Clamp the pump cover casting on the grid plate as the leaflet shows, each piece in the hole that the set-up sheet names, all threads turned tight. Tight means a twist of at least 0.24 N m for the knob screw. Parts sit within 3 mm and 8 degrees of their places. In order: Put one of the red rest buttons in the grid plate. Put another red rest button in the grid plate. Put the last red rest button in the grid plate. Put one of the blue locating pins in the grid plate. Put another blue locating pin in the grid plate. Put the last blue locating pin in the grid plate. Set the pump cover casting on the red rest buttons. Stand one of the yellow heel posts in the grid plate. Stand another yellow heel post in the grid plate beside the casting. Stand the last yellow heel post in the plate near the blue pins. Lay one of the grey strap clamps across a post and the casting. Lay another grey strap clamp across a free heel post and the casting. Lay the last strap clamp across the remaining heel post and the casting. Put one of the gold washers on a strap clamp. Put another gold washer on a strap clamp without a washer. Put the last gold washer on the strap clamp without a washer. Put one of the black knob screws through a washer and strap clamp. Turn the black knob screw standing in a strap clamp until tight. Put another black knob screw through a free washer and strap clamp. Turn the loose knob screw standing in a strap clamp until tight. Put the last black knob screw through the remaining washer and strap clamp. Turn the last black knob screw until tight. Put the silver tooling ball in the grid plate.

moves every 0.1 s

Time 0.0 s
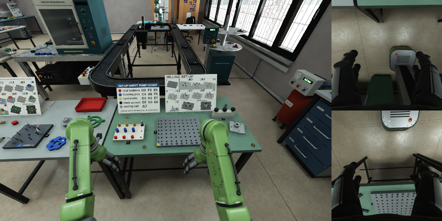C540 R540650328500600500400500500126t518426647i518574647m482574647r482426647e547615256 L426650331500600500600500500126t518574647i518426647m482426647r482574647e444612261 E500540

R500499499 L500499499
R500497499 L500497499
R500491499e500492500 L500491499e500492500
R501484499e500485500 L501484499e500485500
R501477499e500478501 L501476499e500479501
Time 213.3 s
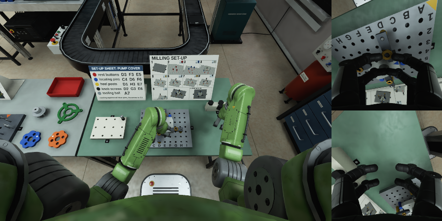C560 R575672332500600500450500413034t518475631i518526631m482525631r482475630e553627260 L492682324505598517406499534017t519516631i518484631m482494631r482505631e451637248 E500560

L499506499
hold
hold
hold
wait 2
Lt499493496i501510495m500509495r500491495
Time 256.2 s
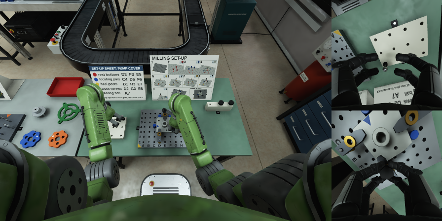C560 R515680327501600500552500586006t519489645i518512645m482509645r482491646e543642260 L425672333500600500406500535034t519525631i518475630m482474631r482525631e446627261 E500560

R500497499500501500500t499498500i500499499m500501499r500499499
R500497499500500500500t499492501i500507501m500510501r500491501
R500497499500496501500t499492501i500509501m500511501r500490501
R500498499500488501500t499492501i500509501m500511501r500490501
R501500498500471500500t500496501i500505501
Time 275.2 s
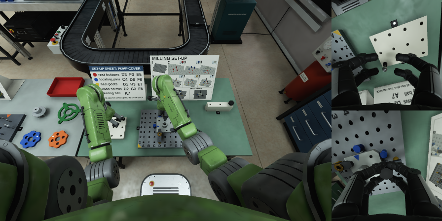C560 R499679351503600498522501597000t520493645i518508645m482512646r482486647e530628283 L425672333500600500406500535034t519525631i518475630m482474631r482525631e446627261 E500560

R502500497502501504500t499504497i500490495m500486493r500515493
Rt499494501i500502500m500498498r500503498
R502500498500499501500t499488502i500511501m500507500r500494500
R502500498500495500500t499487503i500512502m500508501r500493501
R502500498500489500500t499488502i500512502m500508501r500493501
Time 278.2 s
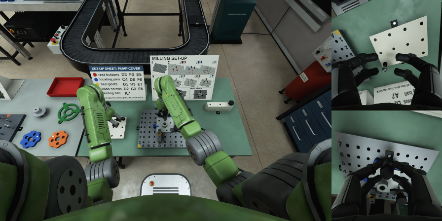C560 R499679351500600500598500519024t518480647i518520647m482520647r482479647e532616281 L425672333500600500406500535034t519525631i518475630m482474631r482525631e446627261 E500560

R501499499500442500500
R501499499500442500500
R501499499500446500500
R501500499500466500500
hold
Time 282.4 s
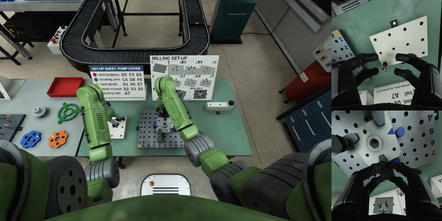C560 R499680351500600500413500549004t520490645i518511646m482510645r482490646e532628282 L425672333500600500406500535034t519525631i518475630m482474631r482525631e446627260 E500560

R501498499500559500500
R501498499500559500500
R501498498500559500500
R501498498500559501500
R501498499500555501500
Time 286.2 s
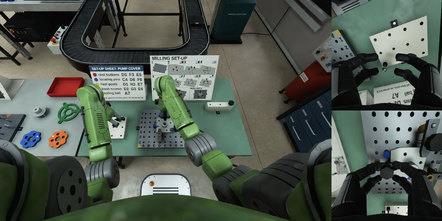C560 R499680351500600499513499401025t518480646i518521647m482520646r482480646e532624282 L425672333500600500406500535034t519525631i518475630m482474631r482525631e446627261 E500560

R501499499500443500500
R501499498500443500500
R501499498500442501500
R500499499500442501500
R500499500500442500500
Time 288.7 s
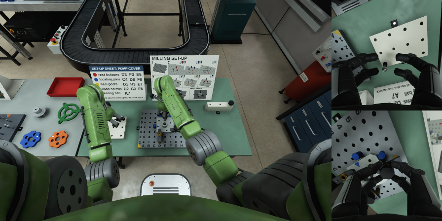C560 R499680351500600500545500589018t518483646i518518647m482518646r482483647e532616281 L425672333500600500406500535034t519525631i518475630m482474631r482525631e446627261 E500560

Rt500505500i500495500m500496500r500505500
Rt500505500i500495500m500496500r500505500
Ri500498500m500496500r500505500
Rt500501500m500499500r500501500
Rt500505497i500490496m500492497r500509496
Rt500511495i500482492m500484493r500517492
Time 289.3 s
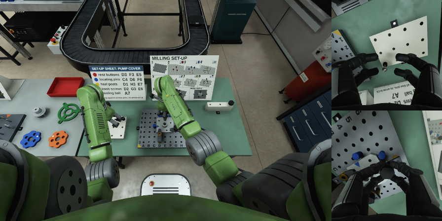C560 R499680351500600500545500589010t518488646i518514647m482514646r482487647e532616281 L425672333500600500406500535034t519525631i518475630m482474631r482525631e446627261 E500560

Rt500512494i500480491m500482492r500519491
R501499499500513500500
R501499499500536500500i500483492e500492501 Le500501501
R501499499501552500500t500508497i500486494m500488495r500514494
R501499499501558500500t500509497i500485494m500487495r500515494
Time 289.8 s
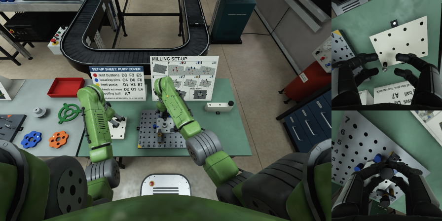C560 R499681351501600500585499552007t519489646i518512646m482512645r482489646e532616281 L425674333500600500406500535034t519525631i518475630m482474631r482525631e446628261 E500560

R501499499500559500500t499510496i500483493m500486494r500516493
R501499499500559500500t499512494i500481491m500484492r500518491
R501499499500559500500i500480490m500483492r500519491
R501499499501558500500t499513494i500479490m500482491r500520490
R501499499501559500500m500482492r500520491
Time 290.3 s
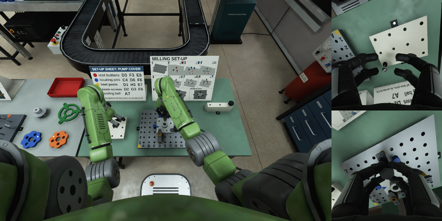C560 R499681351500600500586500449005t519490645i518512646m482511645r482489646e532620281 L425673333500600500406500535034t519525631i518475630m482474631r482525631e446628261 E500560

R501498499500559500500
R501498499500559500500
R501499499500559500500
R501499499500559500500
R501499499500558500500
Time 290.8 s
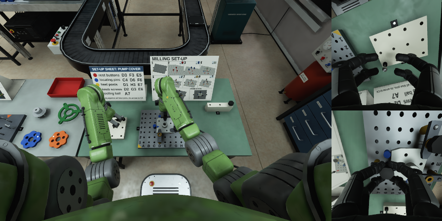C560 R499681351500600500495500400005t519490646i518511646m482511645r482489646e532623281 L425673333500600500406500535034t519525631i518475630m482474631r482525631e446628261 E500560

R501499499500559500500
R501499499500559500500
R501499499500559500500
R501499499500559500500
R500499499500559500500
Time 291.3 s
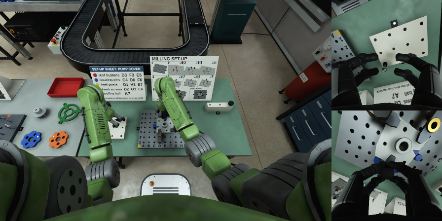C560 R499681351500600500409500458005t519490646i518511646m482511645r482489646e532626281 L425673333500600500406500535034t519525631i518475630m482474631r482525631e446628261 E500560

R500499499500558500500
R501499499500558500500
R501499499500559500500
R501499499500559500500
R501499499500559500500
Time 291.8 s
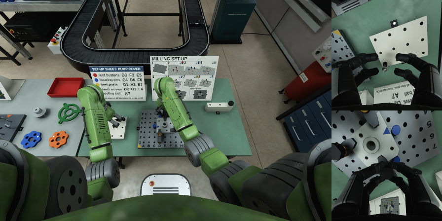C560 R499681351500600500420500560005t519490646i518511646m482511645r482489646e532629282 L425673333500600500406500535034t519525631i518475630m482474631r482525631e446628261 E500560

R501499499500559500500
R501499499500559500500
R501499499501558500500
R501499499501558500500
R501499499500546501500
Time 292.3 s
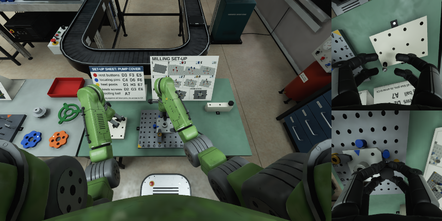C560 R499681351500600500513500599005t519490646i518511646m482511645r482489646e532631282 L425673333500600500406500535034t519525631i518475630m482474631r482525631e446628261 E500560

R501498499500523501500
Ri501480491m501482491r501520490
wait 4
Ri501480490m501482491r501520490
Ri501480490m501482491r501520490
Ri501480490m501482491r501520490
Ri501480490m501482491r501520490
Ri501480490m501482491r501520490
Rt499510496i501485493m501486494r501515493
R501497499500501500500t500503499i500495498m500495498r500505498
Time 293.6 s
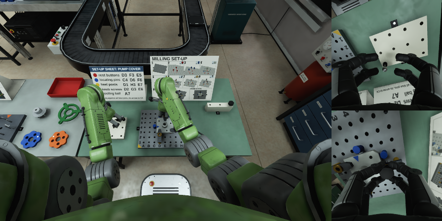C560 R499681351500600500524500597005t519490646i518511646m482511645r482489646e532631282 L425673333500600500406500535034t519525631i518475630m482474631r482525631e446628261 E500560

Rt500499500i500501500m500501500r500499500
Rt500499500i500501500m500501500r500499500
Rt500498500i500501500m500502500r500499500
R501498499500496500500t500498500i500502500m500502500r500498500
R501499499500489500500t499494500i500505500m500506500r500494500
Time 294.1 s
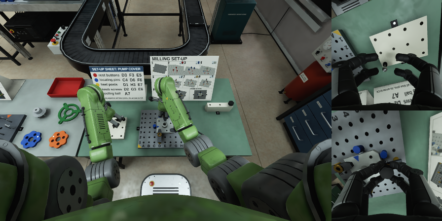C560 R499681351500600500523500597012t519487646i518515647m482514646r482486647e532631282 L425673333500600500406500535034t519525631i518475630m482474631r482525631e446628261 E500560

R501499499500470500500t499493500i500506500m500507500r500493500
R501500498500452500500t499493500r500493500
R501499499500444500500t500497500m500502500r500497500
R501500499500443500500i500501500
R501500499500442500500r500501500
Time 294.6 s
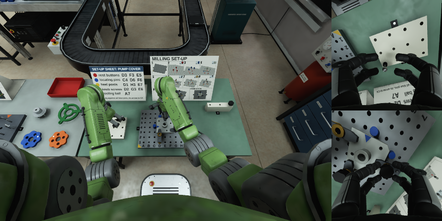C560 R499680351500600500454500589025t519479646i518520647m482520646r482479647e532630282 L425673333500600500406500535034t519525631i518475630m482474631r482525631e446628261 E500560

R501499499500442500500m500500501
R500499499500442500500
R500500498500442500500
R501499499500442500500
R501499499500442500500
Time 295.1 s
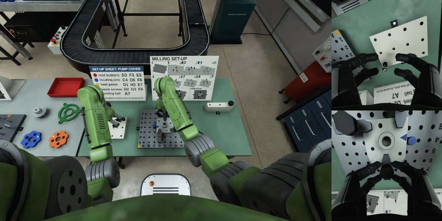C560 R499681351500600500400500491025t519480646i518520647m482520647r482480647e532628282 L425673333500600500406500535034t519525631i518475630m482474631r482525631e446628261 E500560

R501499499500442500500
R501500499500442500500
R501499499500442500500
R501499499500442500500
R500499499500442500500
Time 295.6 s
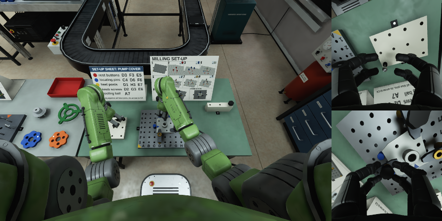C560 R499681351500600500460500408025t519480646i518520647m482520647r482480647e532626281 L425673333500600500406500535034t519525631i518475630m482474631r482525631e446628261 E500560

R500500499500443500500
R501500499500442500500
R501499498500442500500
R501499499500442500500
R501499499500442500500
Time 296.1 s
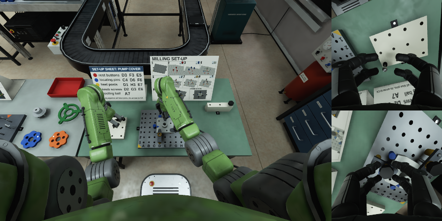C560 R499681351501600500561500421025t519480646i518520647m482520647r482480647e532623281 L425673333500600500406500535034t519525631i518475630m482474631r482525631e446628261 E500560

R501499499500442501500
R501499499500442501500
R501499499500442500500
R501499499500442500500
R500499499500442500500
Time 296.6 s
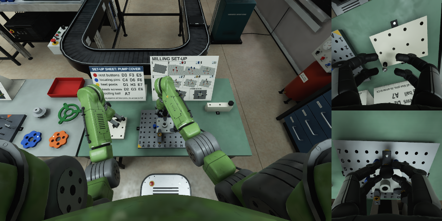C560 R499681351500600500600500505025t519480646i518520647m482520647r482480647e532620281 L425673333500600500406500535034t519525631i518475630m482474631r482525631e446628261 E500560

R501500499500442500500
R501500499500442501500
R501499499500447501500
R501499499500466500500
R501499499500487500500
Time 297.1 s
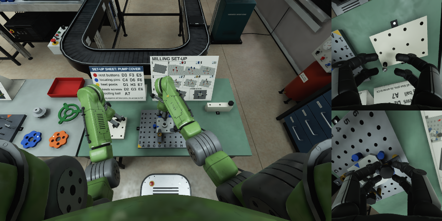C560 R499681351500600500547500589025t519480646i518520647m482520647r482480647e532617281 L425673333500600500406500535034t519525631i518475630m482474631r482525631e446628261 E500560

R500499499
hold
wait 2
R501500499
hold
hold
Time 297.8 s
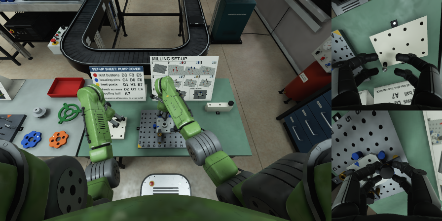C560 R499681351500600500545500589025t519480646i518520647m482520647r482480647e532617281 L425673333500600500406500535034t519525631i518475630m482474631r482525631e446628261 E500560

hold
Rt500504500i500495500m500494500r500505500
hold
Rt500504500i500495500m500494500r500505500
Rt500504500i500495500m500494499r500505500
Rt500504500i500495500m500494499r500505500
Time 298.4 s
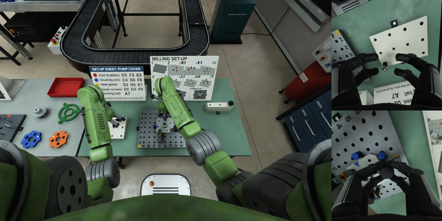C560 R499681351500600500545500589014t519485646i518515647m482514647r482486647e532617281 L425673333500600500406500535034t519525631i518475630m482474631r482525631e446628261 E500560

Rt500504500i500495500m500499499r500505500
Rt500502499i500496498m500495498r500504498
Rt500507497i500488495m500487495r500512495
Rt500512494i500481490m500479491r500518491
Rt500509496i500485493m500484493r500514494
R500499499500513500500m500486494
R500499499500536500500m500488495
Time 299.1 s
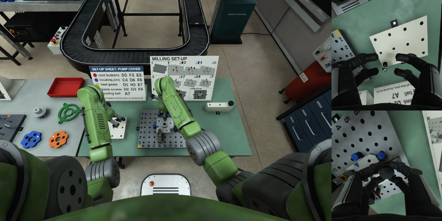C560 R499681351500600500551500586007t519488645i518511646m482510646r482489646e532617281 L425673333500600500406500535034t519525631i518475630m482474631r482525631e446628261 E500560

R500499498501552500500m500487494r500513494
R500499499501558500500t499509496i500485493m500485493r500515493
R500499499500559500500t499511496i500483492m500483492r500517492
R500499499500558500500t499512495i500481491m500481491r500519491
R500499499500558500500
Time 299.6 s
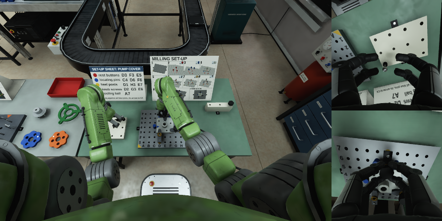C560 R499681351500600500600500502006t519489645i518511646m482510646r482490645e532621281 L425673333500600500406500535034t519525631i518475630m482474631r482525631e446628261 E500560

R500498499500559500500
R501498499500559500500
R501499499501559500500
R501499499501558499500
R501498499500559499500
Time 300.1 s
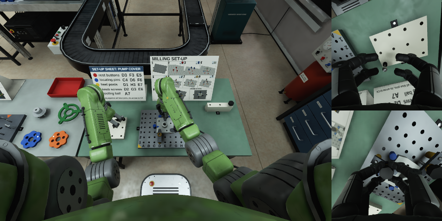C560 R499681351500600500549500413006t519489645i518511646m482510646r482490645e532624281 L425673333500600500406500535034t519525631i518475630m482474631r482525631e446628261 E500560

R501499499500559500500
R501499500500559500500
R501498499500559500500
R501498499500558500500
R501499499500558500500
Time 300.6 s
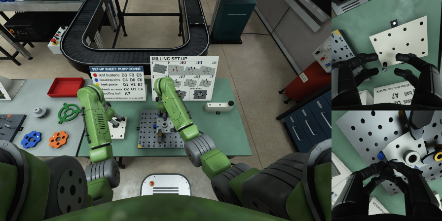C560 R499681351500600500455500411006t519489645i518511646m482510646r482490645e532627281 L425673333500600500406500535034t519525631i518475630m482474631r482525631e446628261 E500560

R501499499500559500500
R501498499500559500500
R501498499500559500500
R501499499500559500500
R501499498500558500500
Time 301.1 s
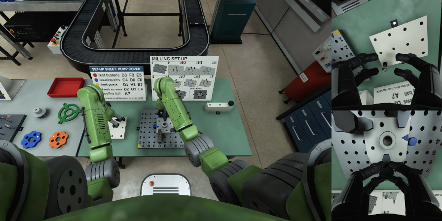C560 R499681351500600500400500509006t519489645i518511646m482510646r482490645e532629282 L425673333500600500406500535034t519525631i518475630m482474631r482525631e446628260 E500560

R501498498500558500500
R501499498500559500500
R501499498500559500500
R501498498500559500500
R501498498500558500500
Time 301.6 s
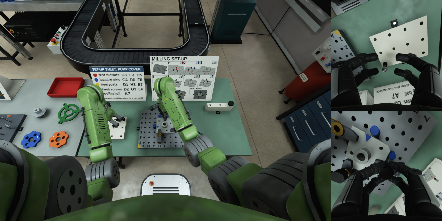C560 R499681351500600500461500592006t519489645i518511646m482510646r482490645e532631282 L425673333500600500406500535034t519525631i518475630m482474631r482525631e446628260 E500560

R501499498500558500500
R500499498501546501500
R500498498501523501500
R500498498500506500500
hold
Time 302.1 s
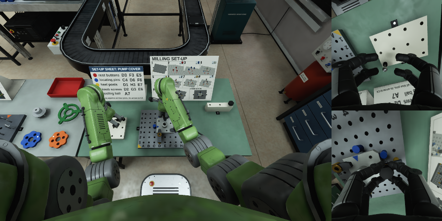C560 R499681351500600500523500597006t519489645i518511646m482510646r482490645e531632282 L425673333500600500406500535034t519525631i518475630m482474631r482525631e446628260 E500560

hold
R500498499500500500500t499509496i500483492m500484492r500516492
R500497499t499502499i500493497m500494497r500506497
Rt499494501i500505500m500506500r500495500
Rt499491501i500509501m500510501r500491501
R500497498500496501500t499491501i500510501m500511501r500490501
R501498498500488500500t499493501i500508501m500509501r500491501
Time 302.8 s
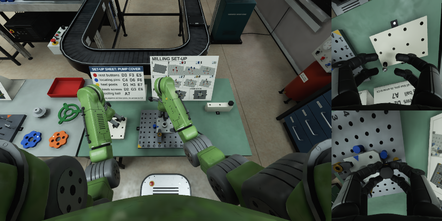C560 R499681351500600500521500598021t518481646i518518646m482518646r482482646e531632282 L425673333500600500406500535034t519525631i518475630m482474631r482525631e446628261 E500560

R501500499500470500500t500498500i500503500m500504500r500496500
R501500500500453500500t500501500m500499500r500499500
R501500499500445500500i500499500m500498500r500502500
R501500499500443500500i500499500
R501499499500443500500
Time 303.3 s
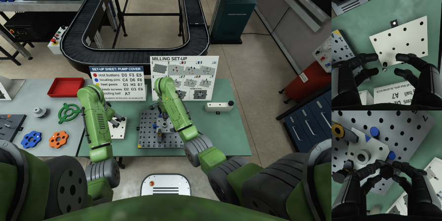C560 R499681351500600500444500583025t518480647i518521647m482520647r482480647e532631282 L425673333500600500406500535034t519525631i518475630m482474631r482525631e446628261 E500560

R501499499500442500500
R501500498500442500500
R501500499500443500500
R501499499500443500500
R501499499500443500500
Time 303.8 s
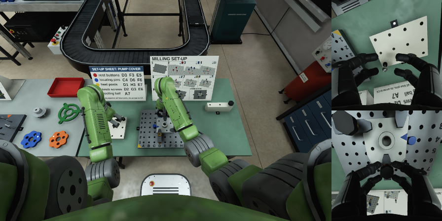C560 R499681351500600500400500491024t518480647i518520647m482520647r482480647e532629282 L425673333500600500406500535034t519525631i518475630m482474631r482525631e446628261 E500560

R500499499500443500500
R500499499500443500500
R501500499500442500500
R501500499500442500500
R501499499500443500500
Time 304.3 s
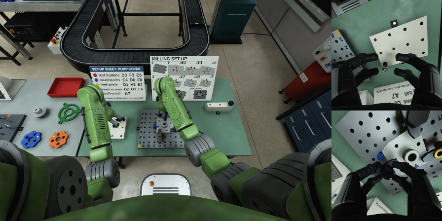C560 R499681351500600500459500409024t518480647i518520647m482520647r482480647e532627282 L425673333500600500406500535034t519525631i518475630m482474631r482525631e446628261 E500560

R501499499500443500500e500491500 Le500501501
R501499499500443500500
R501499499500443500500
R500500498500443500500
R500499499500446501500
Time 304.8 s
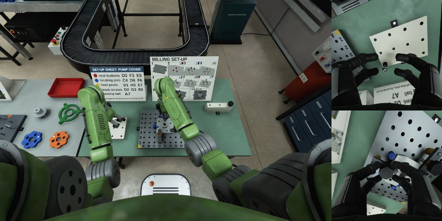C560 R499682351501600500559500419024t518480647i518520647m482520647r482480647e532624281 L425674333500600500406500535034t519525631i518475630m482474631r482525631e446630261 E500560

R501499499500466501500
hold
R501500499500498500500
hold
hold
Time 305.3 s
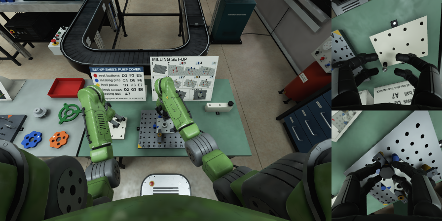C560 R499682351500600500581500441024t518480647i518520647m482520647r482480647e532624281 L425674333500600500406500535034t519525631i518475630m482474631r482525631e446630261 E500560

Rt500503500i500497500m500497500r500503500
Rt500505500i500495500m500495500r500505500
Rm500495500
Rt500505500i500495500m500495500r500505500
R501499499t500505500i500495500m500495500r500505500
Rt501500500i500495500m500495500r500505500
Rt500501499i500499499m500498499r500501499
